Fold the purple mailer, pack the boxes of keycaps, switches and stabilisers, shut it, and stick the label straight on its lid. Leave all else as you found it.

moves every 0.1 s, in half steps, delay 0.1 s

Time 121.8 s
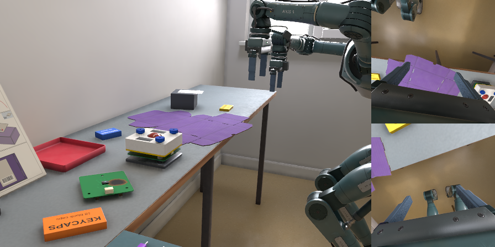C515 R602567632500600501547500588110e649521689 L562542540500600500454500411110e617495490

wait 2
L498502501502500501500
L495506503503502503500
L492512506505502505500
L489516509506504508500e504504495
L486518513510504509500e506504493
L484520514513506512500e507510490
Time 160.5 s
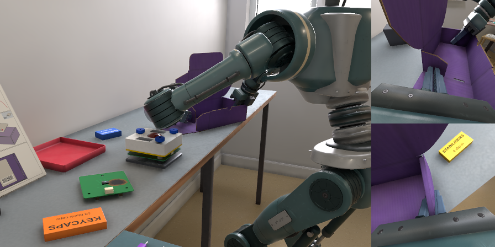C515 R553590607465584541576500565009e634522621 L510586579553535577575522438005e490552464

L528500547502514501500
L508500552500498500500
L495500540498486499500
L491498493490490493500
L489496443481502486500
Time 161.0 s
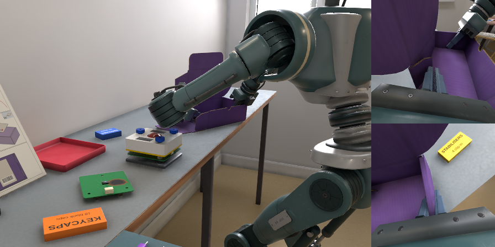C515 R553590607465584542577500564009e634522621 L515586589556535575573523436005e490553472

L477496419478510483500
L465496418476512483500
L461496416476512483500
L464496415478512483500
L474496414481510486500
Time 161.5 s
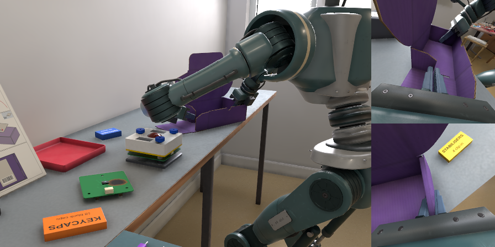C515 R553590607465584541576500565009e634522621 L507585569567540563569498428005e487546461

L489496414486506490500
L510496418491504493500
L527500426
L542502445e504474447
L553506467
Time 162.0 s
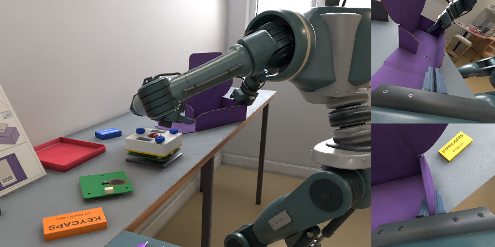C515 R553590607465584541576500565009e634522621 L508584548572541556566487426005e487539445

L559508504
L555510532
L521504545
L481498545
L472498548500504500500
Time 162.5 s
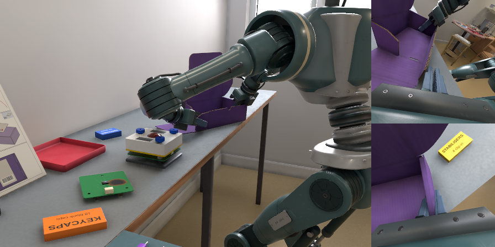C515 R553590607465584541576500565009e634522621 L518586552572540556565487426005e487542450

L484500556500508500500
L501500563500510500500
L513502564500510500500
L523502560499510502500
L531500552502512501500
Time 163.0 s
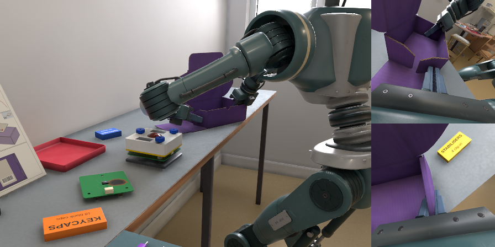C515 R553590607466584542577500564009e634522621 L517586567576540550559487421005e487547468

L543500531502512501500
L551500510500512500500
L552498492500514500500
L546498486500514500500
L528500487
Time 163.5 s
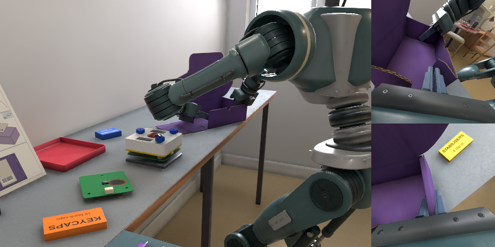C515 R553590607465584541576500565009e634522621 L529585571582541541549487414005e488549474

R499498502501504502500 L514500494500504500500
hold
hold
L469498508
L430494514502502501500
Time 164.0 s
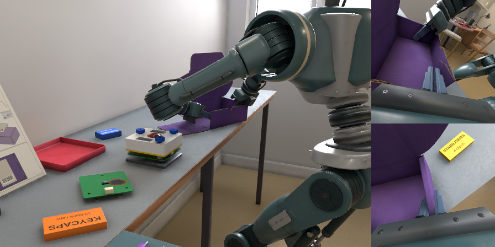C515 R553590607464584541575500567009e635522621 L530585570583541539547487413005e488549475

R499502504 L406492501511504511500e489478509
L408492480521510520500e486472490
L409492462526512526500
L409494454528512526500
L409496448527512528500
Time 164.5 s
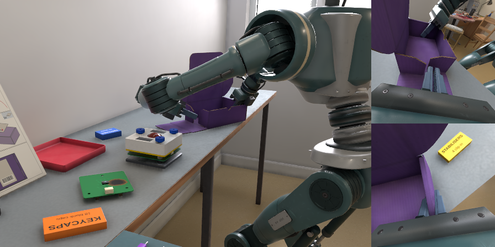C515 R553590607465584542577500564009e634522621 L507583566579547539541507409005e485543472

L410496444527514528500
L410496444526514526500
R500500500499500502500 L412498444526514526500
R502496501493500509500 L424502452528512526500
R501494502487500515500 L444508464527512528500
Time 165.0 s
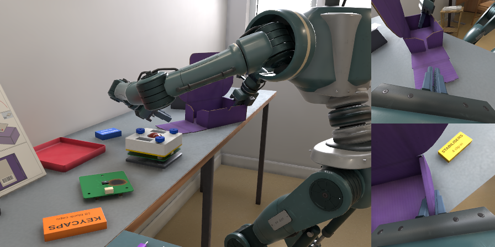C515 R553590607464584541576501564009e636522621 L484582552571556543524538411005e484539464

R503492505484500520500 L475520485527512528500
R501492502484500520500 L507526510526514526500
R502494501 L542522537526514526500
L562506553526514526500
R498504499507500491500 L549490539526514526500e500498492
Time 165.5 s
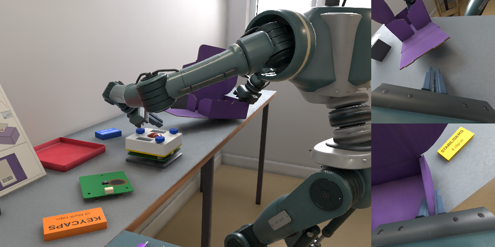C515 R554588608453582532575518563009e644523621 L484587553562561549501562421005e485541460

R499508498513500483500 L523472521525516523508
R497508497519500478500 L516454517525518522500
R497508497519500478500 L528442526526520520516
R498506499513500485500 L536440533523520521500
L542446537521518522514
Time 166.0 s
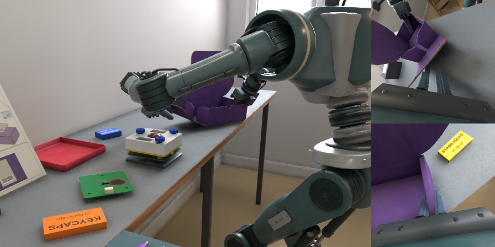C515 R553590607465584542577500564009e633522621 L492577561558562553476575439025e484539460

R502502501 L543458539520516526500
L545468540519516528515
L548480543517516530500
L552490546512514530512
L546504542505510533500
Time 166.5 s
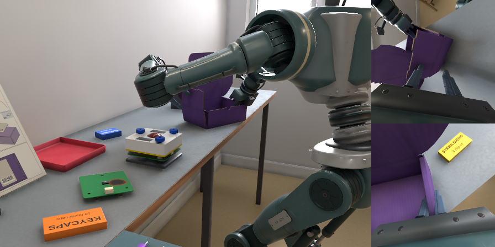C515 R553590607466584542577499564009e633522621 L504568571550567555448574457052e483538467

L536514535502506536503
L525524528498502537500
L521530520496498536500
L515536514492494535500
L510540509492490535497
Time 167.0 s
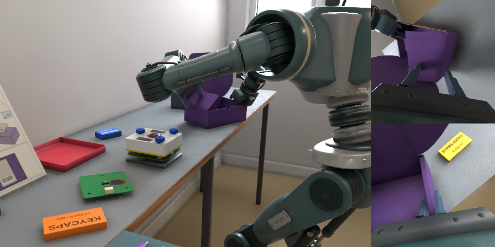C515 R553590607466584542577499564009e633522621 L512572579527580554426553459060e483536477

L503540503492488535500
L501538498492488535491
L499532496492488535500
L497526495492486535490
L496524493493486533500
